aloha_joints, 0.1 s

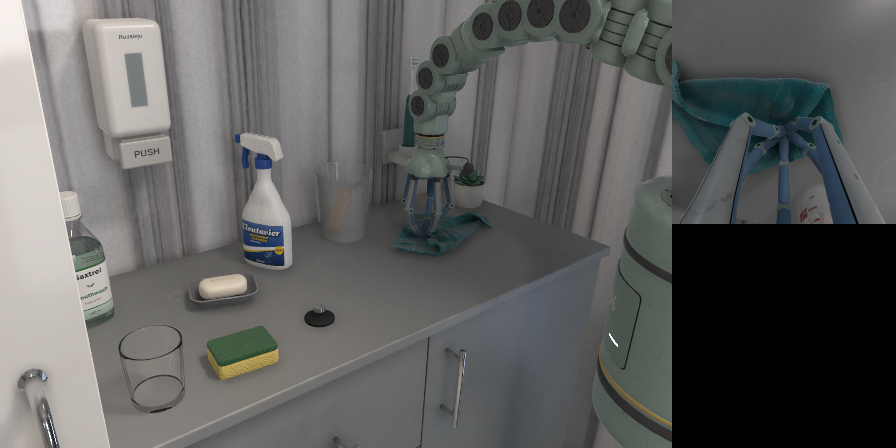R joints 47 26 -2 11 1 20 -58, 452 -408 21, -1 0 -100, 97 26 0, 3, tips 0 -4 189, 6 -2 192, 6 8 192, -5 7 192, -6 -2 191. Torso joints 249. Camera 354 778 535, 23 -89 -39, -97 -25 0
[0.818, 0.447, -0.037, 0.187, 0.018, 0.353, -1.014, 0.01, 0.000, -0.004, 0.189, 0.006, -0.002, 0.192, 0.006, 0.008, 0.192, -0.005, 0.007, 0.192, -0.006, -0.002, 0.191, 0.249]

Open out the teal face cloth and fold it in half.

[0.816, 0.437, -0.036, 0.193, 0.020, 0.356, -1.015, 0.38, 0.000, 0.029, 0.168, -0.046, 0.015, 0.154, -0.028, -0.039, 0.153, 0.027, -0.037, 0.154, 0.045, 0.014, 0.155, 0.249]
